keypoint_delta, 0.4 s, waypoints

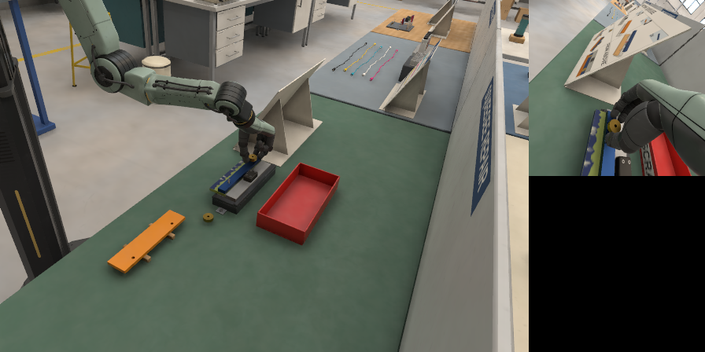R 24 635 1012, -1 100 0, 71 0 70, 31, tips 19 31 149, 30 81 150, 8 81 150, -13 48 78. Base. Camera 712, 6 57 82, 100 -10 0

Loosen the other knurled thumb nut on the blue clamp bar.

R500502501493499523510499474t500500500i500500500m500499500r500500501 B500500500
